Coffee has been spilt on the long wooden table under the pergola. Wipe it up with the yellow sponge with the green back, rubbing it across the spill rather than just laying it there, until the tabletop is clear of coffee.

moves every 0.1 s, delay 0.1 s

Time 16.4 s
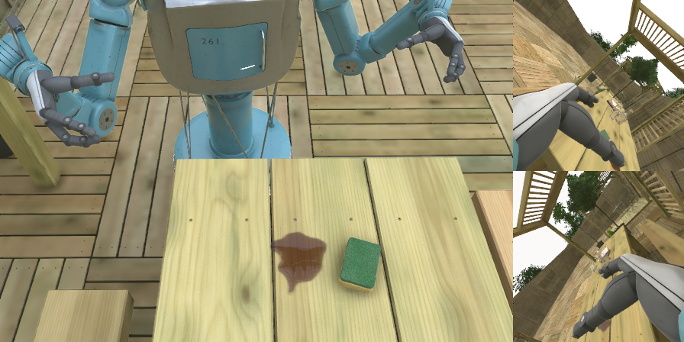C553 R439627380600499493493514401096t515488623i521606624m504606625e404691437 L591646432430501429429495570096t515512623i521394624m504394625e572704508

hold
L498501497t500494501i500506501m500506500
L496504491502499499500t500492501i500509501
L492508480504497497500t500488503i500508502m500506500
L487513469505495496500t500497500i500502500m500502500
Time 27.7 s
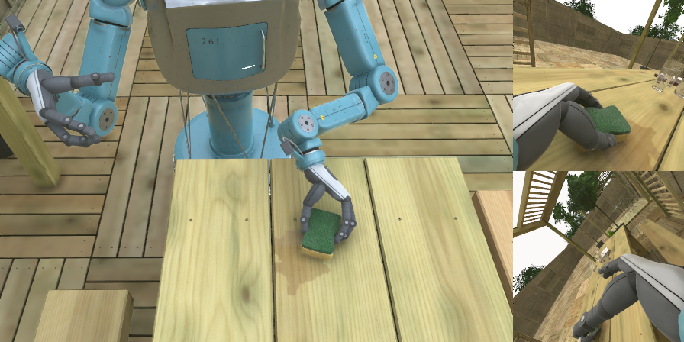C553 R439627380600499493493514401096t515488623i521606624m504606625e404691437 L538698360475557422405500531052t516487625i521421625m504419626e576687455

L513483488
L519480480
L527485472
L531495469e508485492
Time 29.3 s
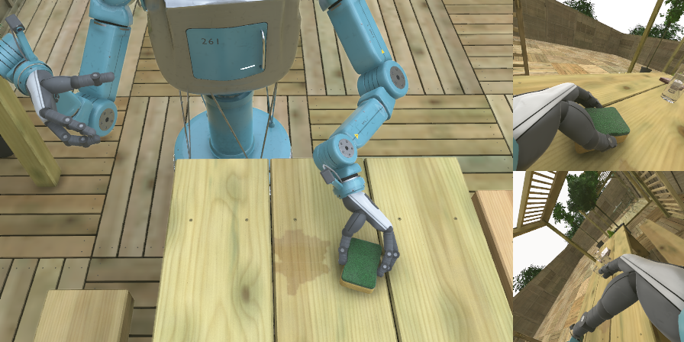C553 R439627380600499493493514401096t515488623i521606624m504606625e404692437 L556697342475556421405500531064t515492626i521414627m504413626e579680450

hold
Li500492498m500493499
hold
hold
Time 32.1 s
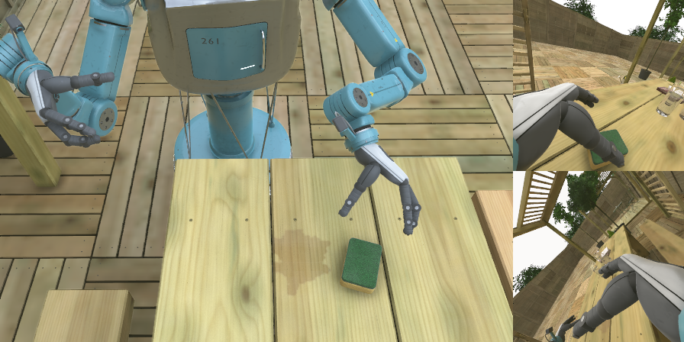C553 R439627380600499493493514401096t515488623i521606624m504606625e404691437 L559674353475556421405500531096t515512623i522395624m504394625e589673452

hold
hold
hold
hold
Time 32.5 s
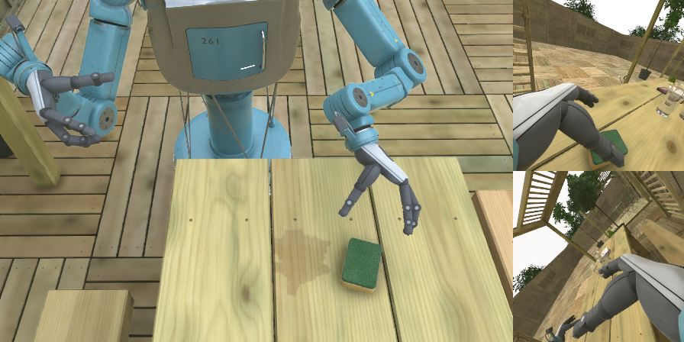C553 R439627380600499493493514401096t515488623i521606624m504606625e404691437 L559674353475556421405500531096t515512623i522395624m504394625e589673452

done
